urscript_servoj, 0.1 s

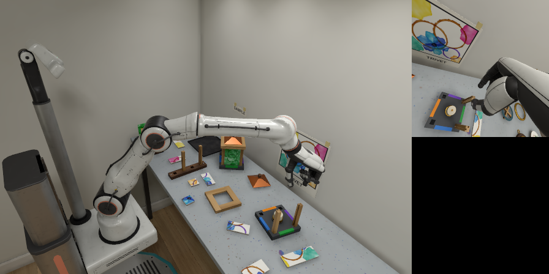R joints 38 28 64 -10 62 -28, 670 -418 249, -2 0 -100, 88 -47 -2, 22, tips 21 36 177, 21 97 179, 9 61 104, -14 58 92, -31 56 84. Torso joints 406. Base. Camera -95 -799 903, 53 68 -51, 80 -60 2
servoj([0.6546, 0.4941, 1.1115, -0.1763, 1.0756, -0.4954])
rq_move(213)
set_thumb([0.021, 0.036, 0.177])
set_index([0.021, 0.097, 0.179])
set_middle([0.009, 0.061, 0.104])
set_ring([-0.014, 0.058, 0.092])
set_little([-0.031, 0.056, 0.084])
set_torso([0.406])
set_base([0.000, 0.000, 0.0000])

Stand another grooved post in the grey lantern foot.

servoj([0.5639, 0.3739, 1.2393, -0.3234, 1.0577, -0.2427])
set_thumb([0.021, 0.035, 0.177])
set_index([0.021, 0.096, 0.179])
set_middle([0.009, 0.061, 0.105])
set_ring([-0.014, 0.057, 0.094])
set_little([-0.030, 0.056, 0.084])
set_base([0.000, 0.000, -0.0002])
